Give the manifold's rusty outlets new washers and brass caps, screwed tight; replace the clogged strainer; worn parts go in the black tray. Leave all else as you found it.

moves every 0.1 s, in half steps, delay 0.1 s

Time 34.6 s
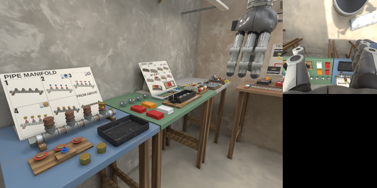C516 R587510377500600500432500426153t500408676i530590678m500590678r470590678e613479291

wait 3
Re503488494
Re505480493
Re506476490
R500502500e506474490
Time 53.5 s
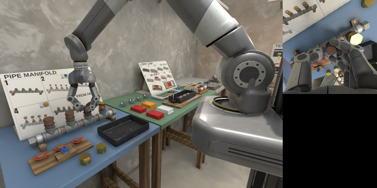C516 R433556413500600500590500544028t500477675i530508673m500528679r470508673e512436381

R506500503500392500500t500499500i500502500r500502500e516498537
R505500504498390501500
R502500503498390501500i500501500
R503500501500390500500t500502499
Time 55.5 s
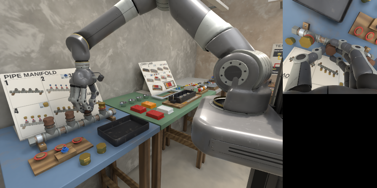C516 R434556414500600500478500403031t500475675i530509673m500530679r470510673e522443411

R497500495500396500500e507518528
R499500494500394500500e514536552
R501500493500392500500e519560579
R502500495499402498500t500503498i500506501m500504500r500506501e518570580
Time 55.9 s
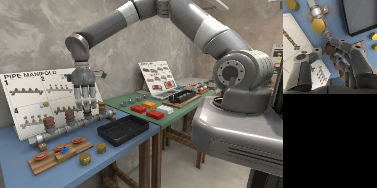C516 R434556414500600501546501411032t500475675i530509673m500530679r470510673e524447417

R502498495497440499500t500495499i500518503m500509499r500517503
Rt500493499i500520504m500510499r500519504e503518517
R502500495500502500500t500491499i500517503m500503499r500516503
R501502497500518500500t500492500i500510502m500497500r500509502e498492492
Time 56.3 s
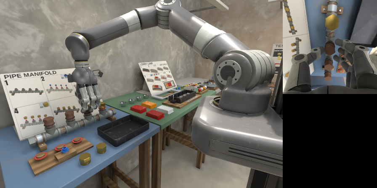C516 R434556413500600500574500433046t500469674i530528677m500538678r470528677e527457428

R499502498500556500500m500495500r500505501e490458458
R501500497502590499500t500498501e482432423
R500496500500604500500e477434412
R499496503500604500500t500501501
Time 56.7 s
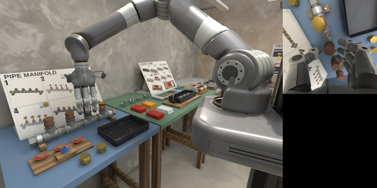C516 R434556413500600500524500403046t500464675i530532678m500534678r470532678e523445414

R500496504500602500500
R501500502500602500500
R500500500500602500500
R499500498500602500500
